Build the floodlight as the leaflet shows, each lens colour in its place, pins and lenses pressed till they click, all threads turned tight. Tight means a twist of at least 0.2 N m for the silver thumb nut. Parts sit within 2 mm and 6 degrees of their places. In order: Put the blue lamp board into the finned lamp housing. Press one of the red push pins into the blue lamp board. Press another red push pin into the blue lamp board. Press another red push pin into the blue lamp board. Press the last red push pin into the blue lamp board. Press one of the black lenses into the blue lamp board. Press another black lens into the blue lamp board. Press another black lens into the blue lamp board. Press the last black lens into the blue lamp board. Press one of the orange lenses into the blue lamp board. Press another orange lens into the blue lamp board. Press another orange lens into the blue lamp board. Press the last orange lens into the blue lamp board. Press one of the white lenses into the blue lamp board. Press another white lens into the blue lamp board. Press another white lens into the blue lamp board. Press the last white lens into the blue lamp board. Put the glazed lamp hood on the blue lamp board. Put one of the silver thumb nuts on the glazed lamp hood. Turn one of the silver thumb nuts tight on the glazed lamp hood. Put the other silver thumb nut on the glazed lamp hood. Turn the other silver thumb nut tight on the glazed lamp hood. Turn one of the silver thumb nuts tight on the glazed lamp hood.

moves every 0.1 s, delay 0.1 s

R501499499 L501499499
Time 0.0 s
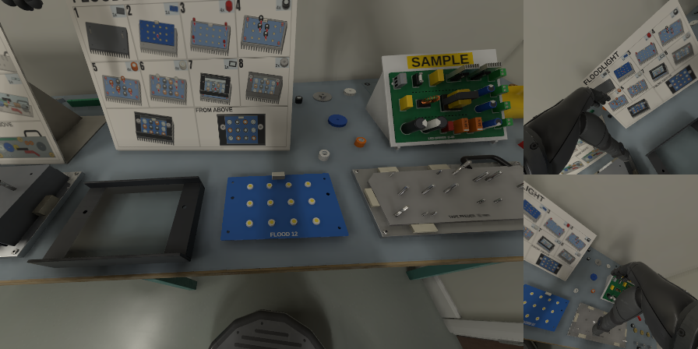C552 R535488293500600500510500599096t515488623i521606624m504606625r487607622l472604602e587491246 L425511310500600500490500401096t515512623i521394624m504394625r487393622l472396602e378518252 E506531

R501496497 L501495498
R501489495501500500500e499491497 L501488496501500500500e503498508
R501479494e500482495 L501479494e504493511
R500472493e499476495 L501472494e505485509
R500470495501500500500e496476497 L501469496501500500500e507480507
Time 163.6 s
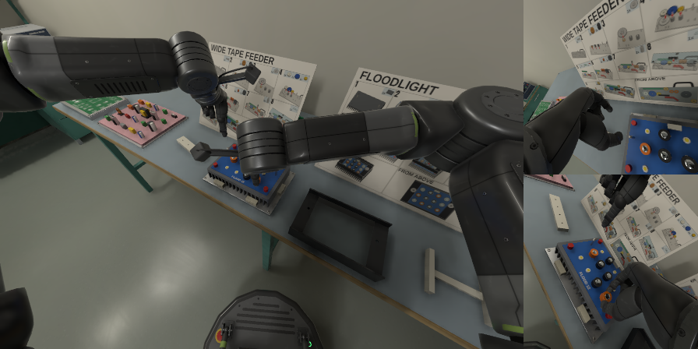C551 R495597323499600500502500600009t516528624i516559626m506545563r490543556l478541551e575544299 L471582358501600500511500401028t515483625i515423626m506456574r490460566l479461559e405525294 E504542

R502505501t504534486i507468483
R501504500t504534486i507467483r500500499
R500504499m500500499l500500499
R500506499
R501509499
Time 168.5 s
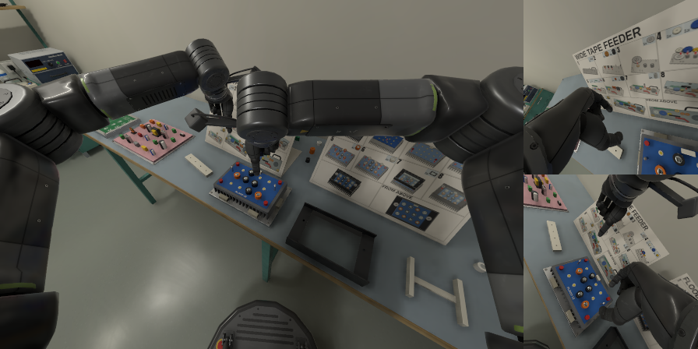C547 R496583332500600500502500600027t515517624i515576626m507543574r490541566l479539560e575535300 L473582378501600500511500401028t515483625i515423626m506456574r490460566l479461559e412541306 E504542

R501478499e499478495 L501478499e504488498
R501478499e499477495 L501478500e504487498
R501476500e499475495 L501477499e505487499
R501475500e499474495 L500475499e505487499
R500475499e499475496 L501475499e505487499
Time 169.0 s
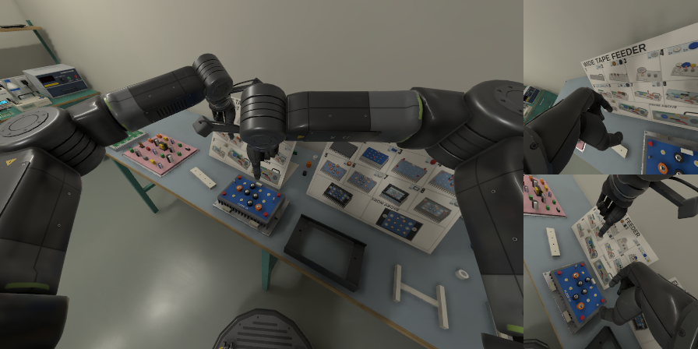C544 R497585338500600500502500600027t515517624i515576626m507543574r490541566l479539560e576537303 L474584384501600500511500401028t515483625i515423626m506456574r490460566l479461559e414548310 E504542

R500476499e499476496 L501477499e505487499
R501479499e499479497 L501480499e505489500
R501480499e500480498 L500480500e505491500
R501479499e499479498 L501478499e506491500
R501480499500500500500e499479499 L501480499e505492500
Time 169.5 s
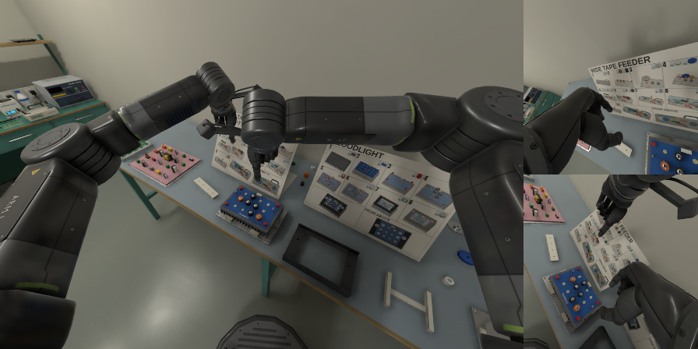C543 R497586341500600500502500600027t515517624i515576626m507543574r490541566l479539560e576537304 L474585387501600500511500401028t515483625i515423626m506456574r490460566l479461559e416554313 E504542

R501485499e499482499 L501485499499500500500e505496501
R501491499e499489500 L501492499e506503501
Le505509501
L500498499
hold
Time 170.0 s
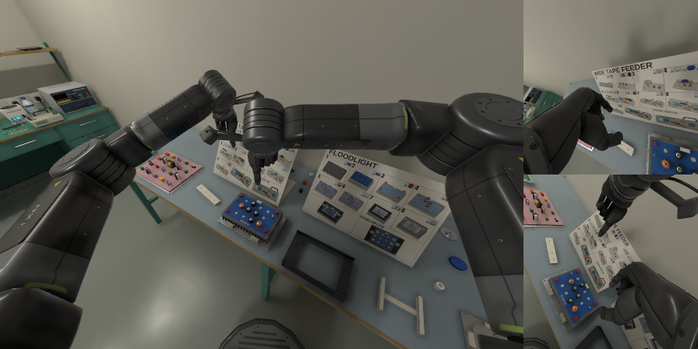C542 R497588343500600500502500600027t515517624i515576626m507543574r490541566l479539560e576538305 L474588389501600499511499401028t515483625i515423626m506456574r490460566l479461559e418563315 E504542

R500497499500500500500
hold
hold
B500501498
B499504493
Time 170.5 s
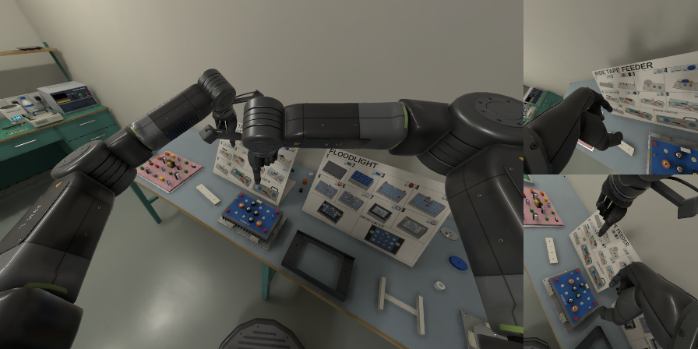C542 R497588343500600500502500600027t515517624i515576626m507543574r490541566l479539560e575538305 L474588389501600499511499401028t515483625i515423626m506456574r490460566l479461559e419563315 E504542

B498507487
B497510481
B497512475
B497516469
B496518464
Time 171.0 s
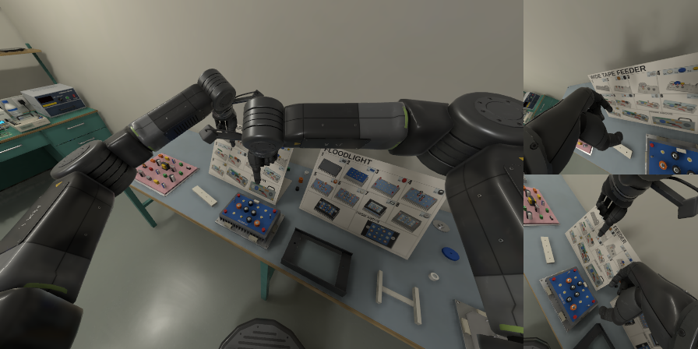C542 R497588343500600500502500600027t515517624i515576626m507543574r490541566l479539560e575538305 L474588389501600499511499401028t515483625i515423626m506456574r490460566l479461559e418563315 E504542

B495521460
B495524454
B495526449
B494529444
R500499499 L500499499 B493531440
